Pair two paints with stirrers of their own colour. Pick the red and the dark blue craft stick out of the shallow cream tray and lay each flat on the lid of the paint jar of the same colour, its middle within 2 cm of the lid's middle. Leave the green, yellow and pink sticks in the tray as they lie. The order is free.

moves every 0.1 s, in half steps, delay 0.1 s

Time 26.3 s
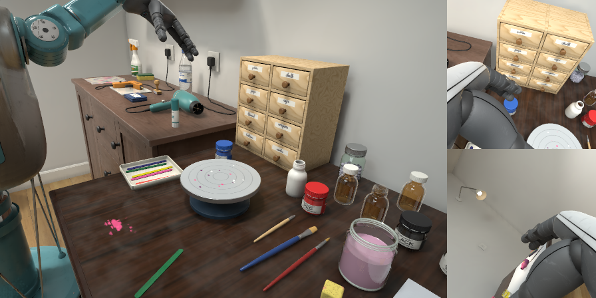C524 R390528292592489537536490407096t515488623i521606624m504606625e286579328 L479507406552568448458468415096t515512623i521394624m504394625e435471480

hold
Lm500502500
Li498500500m500519499
Li496500500m500544485
Li495500500m501555462
Lm502541456
Li498500500m502518469
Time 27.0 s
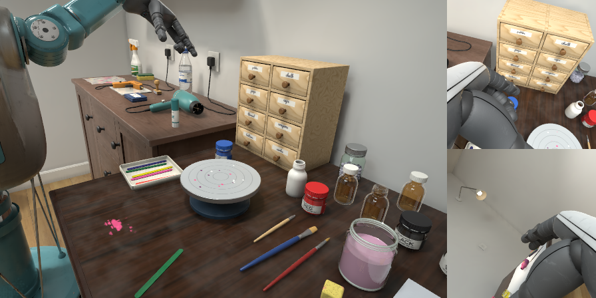C524 R390528292592489537536490407096t515488623i521606624m504606625e286579328 L479507406552568448458468415073t515512623i516395624m505452591e435471480

Lm501504487
Lm500501494
Li499501500m500500495
L501514497502494503500t500494501i499506501
L498538494505482507500t500489501i500511501
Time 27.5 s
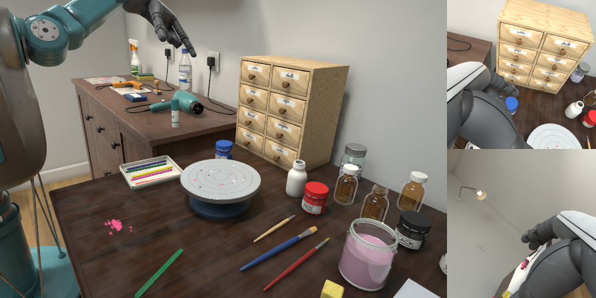C524 R390528292592489537536490407096t515488623i521606624m504606625e286579328 L479508406552568448458468415071t515512623i515396624m506456575e435471480

L494568487508470512500t500488501i500508501
L489596484511460512500t500494500i500506500
L480616485512456511500t500498500i500501500
L469628487513454508500t500494501i500508501m500500499
L461630493513456505500t500498500i500502500m500501500
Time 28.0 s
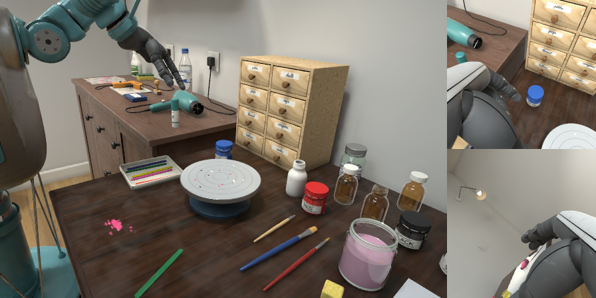C524 R390528292592489537536491407096t515488623i521606624m504606625e286579328 L476530404558577472490473404054t515500624i515407625m506456574e444462460

L454628497511460502500t500494500i500506500m500500499
L449626504506462498500t500490500i500509500m500500497e560558376
L442626508504462495500t500501500i500498500m500500501e565600390
L444618510503466493500e558616411
L449596511501472494500m500500502e541608440
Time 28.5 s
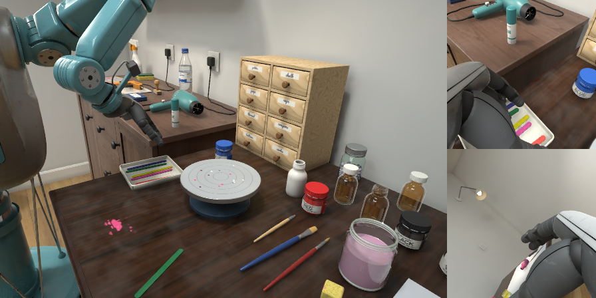C524 R390528292592489537536491407096t515488623i521606624m504606625e286579328 L462566406565576503527481406046t515495625i515411626m506457574e463478419

L458570510501480497500e527584465
Re503504498 L470548509501486497500e512554475
L482528505500492500500
L492512503
hold
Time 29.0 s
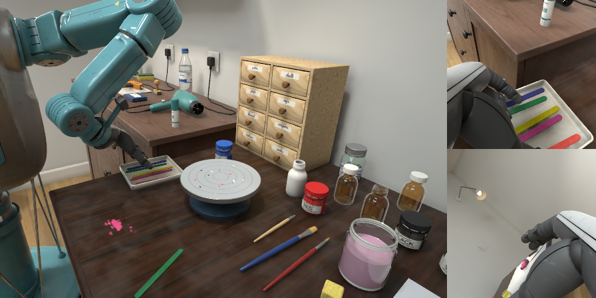C524 R390528292592489537536490407096t515488623i521606624m504606625e286579328 L455578408566574511537480409049t516497625i515409626m506457574e466491413

L500500500500500500500
hold
hold
hold
L503504501
L504508502
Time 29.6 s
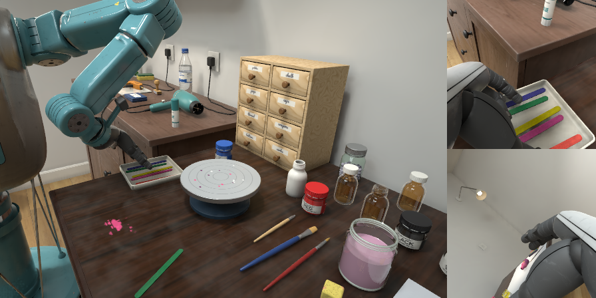C524 R390528292592489537536490407096t515488623i521606624m504606625e286579328 L455578408566574511537480409049t516497625i515409626m506457574e466491412

L505512504
L503512505
L502510503
L501510502
L502512499
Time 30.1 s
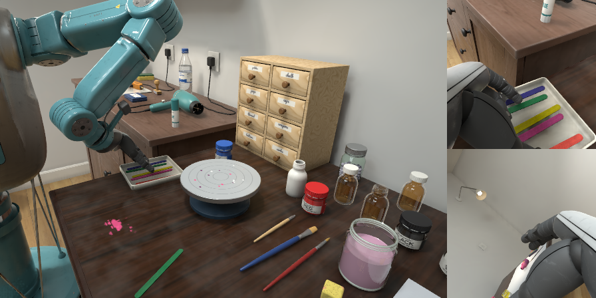C524 R390528292592489537536490407096t515488623i521606624m504606625e286579328 L456580408566574511537480409049t516497625i515409626m506457574e467492412

L500512500
L500512500
L500512500
L500512500
L500498500
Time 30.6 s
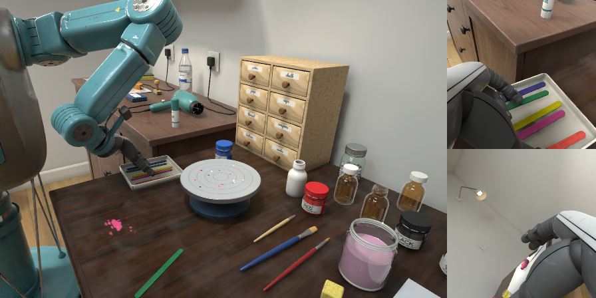C524 R390528292592489537536490407096t515488623i521606624m504606625e286579328 L456583409566574512537481409049t516497625i516410626m506457574e467494411

hold
hold
L500500500
hold
hold
L500502500
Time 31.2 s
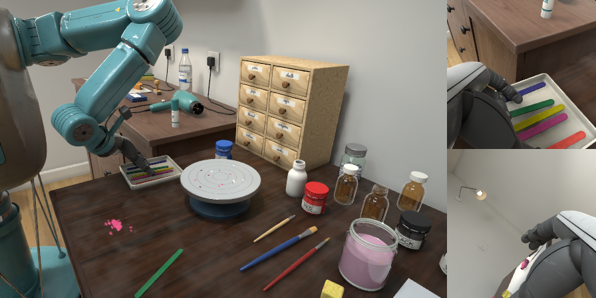C524 R390528292592489537536490407096t515488623i521606624m504606625e286579328 L456583408566574511537480409049t516497625i515409626m506457574e467494411

L502506499
L508506490
L512502479
L516502474497500499500
L516502474
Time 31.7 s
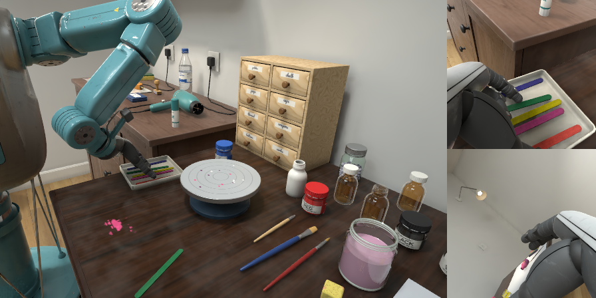C524 R390528292592489537536490407096t515488623i521606624m504606625e286579328 L458583405566574511538480409050t516497625i516408625m506457574e467494410

L516502474i499501500
L516502474
L512502482
L506500491i499502500
L502492496i498502500
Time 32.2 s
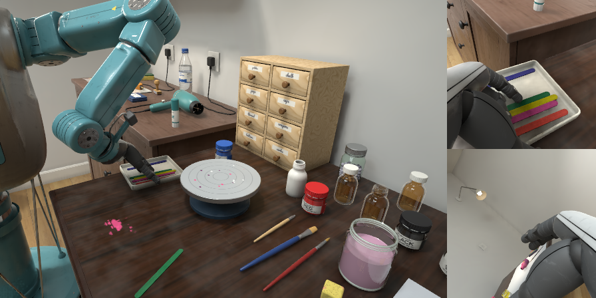C524 R390528292592489537536490407096t515488623i521606624m504606625e286579328 L461583401566574511538480410050t515497625i516408625m506457574e466494408

L498482501
L488484518i500501500
L481494535i501499500
L476500543i501499500
L475500541
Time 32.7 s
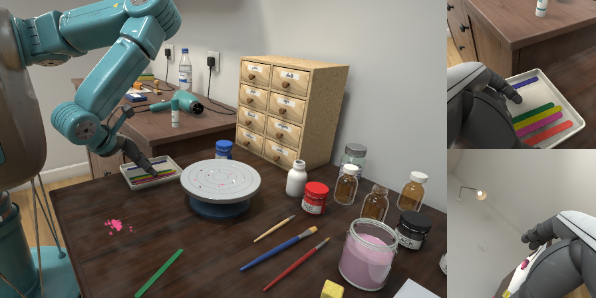C524 R390528292592489537536490407096t515488623i521606624m504606625e286579328 L458581406566574510537479409050t516497625i515409625m506457574e466492411

L478500535
L484502526
L490508514
L498514504e502514496
L500514500e502514496
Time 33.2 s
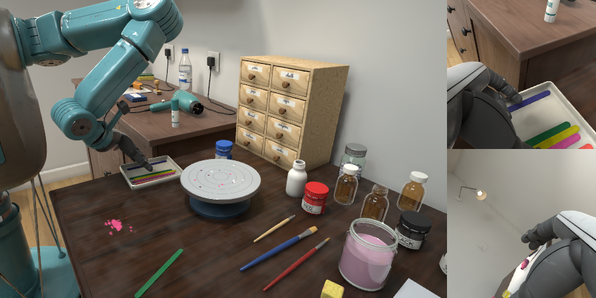C524 R390528292592489537536490407096t515488623i521606624m504606625e286580328 L454582412567574510537479410050t516497625i515409625m506457574e467493413

L502510499e502510499
L508504487e499504496
L516502477
L520502469
L520502469
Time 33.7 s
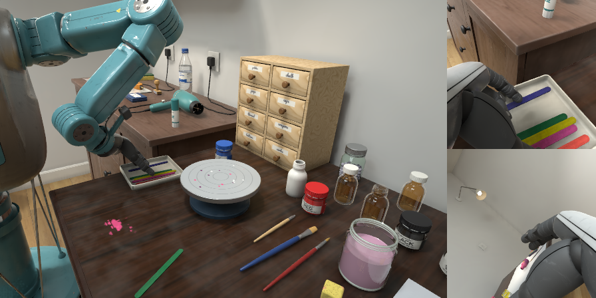C524 R390528292592489537536491407096t515488623i521606624m504606625e286580328 L456583409566574511538480410050t516497625i516408625m506457574e467494412

L512502479
L508500490i499502500
L502492496
L502482499500500500500t500499499i499503498
L499480503501498502500t500496496i500508490
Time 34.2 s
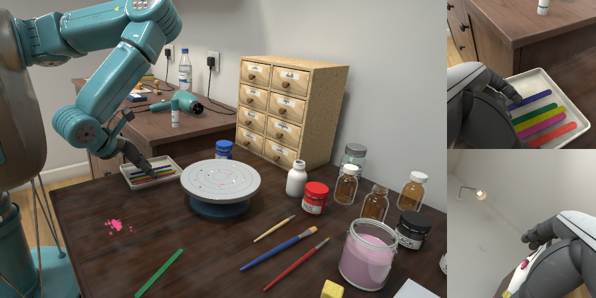C524 R390528292592489537536490407096t515488623i521606624m504606625e287580328 L459582405566574511537480409049t515497624i515410625m506457574e467493411

L499486506504496502500t500491489i501512483
L498492508505496504500t500489483i501510485
L498496508507494503500t500491486i501509492
L498498511507494503500t501490492i502510498
L498500511505496504500t501490498i501511500
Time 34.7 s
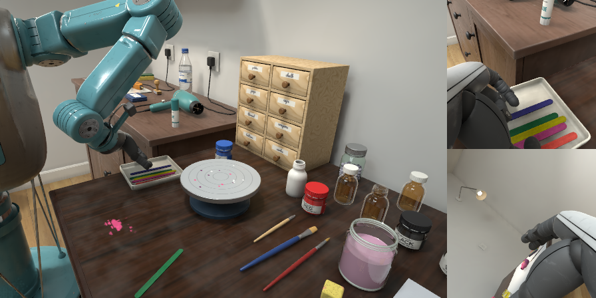C524 R390528292592489537536490407096t515488623i521606624m504606625e287580328 L458579408564575517542485410025t516482607i517428608m506457574e467492412

L498502511505496504500t501489499i501511500
L496502512504494502500t501491500i501505500
L496502512504494502500i501504500
L496504512505494504500t500495500
L496506512507496503500t499504499i500504499
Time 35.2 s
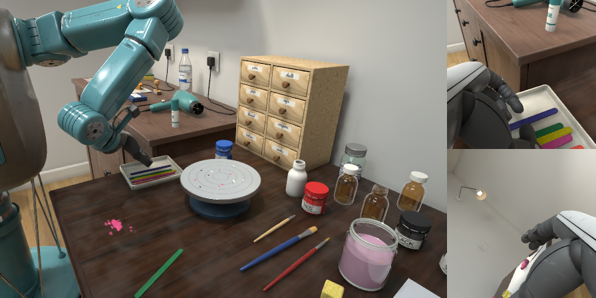C524 R390528292592489537536490407096t515488623i521606624m504606625e286580328 L457580411561576522546489412008t517470607i518437608m506457574e467492414

L499506513507496503500t500498497i501508496m500500498
L499506513505496504500t501499500i499500500m500499500
L496508512505494504500i500498501m500500501
L496512512505494504500t500500501i499498501m500500501
L497514509505494504500t500499500i500499500
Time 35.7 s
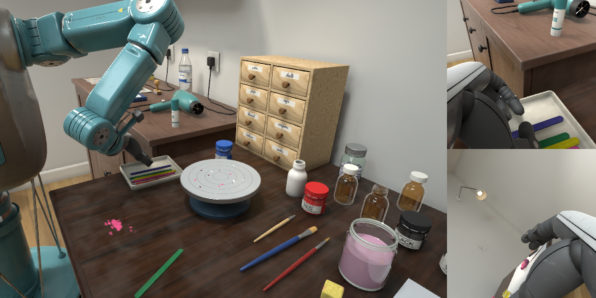C524 R390528292592489537536490407096t515488623i521606624m504606625e287580328 L456582414557577530550496414006t518469607i518440607m506456574e468495414

L498514508504496502500i500499500
L499512506504498502500
L499512503503498501500
L498512501501498502500
L498508501501498502500
